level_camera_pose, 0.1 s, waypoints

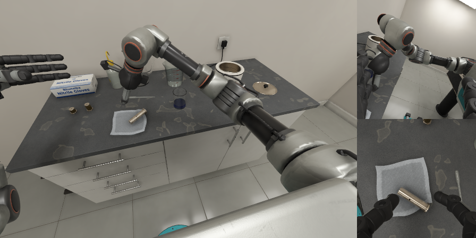R -218 349 452, -46 87 19, -1 -22 98, 49, tips 0 -34 145, 23 102 129, 0 33 147, -23 103 129. L -299 152 284, 96 7 28, 28 -35 -89, 126, tips 0 76 145, 23 -74 147, 0 -74 147, -23 -74 147. Camera 1416, 0 74 67, 100 0 0
R445587363454587519499478598049t500500500i500500500m500500500r500500500 L425538321596507528528465411126t500500500i500500500m500500500r500500500

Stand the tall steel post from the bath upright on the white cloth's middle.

R445590363461591511478479595050t500499500
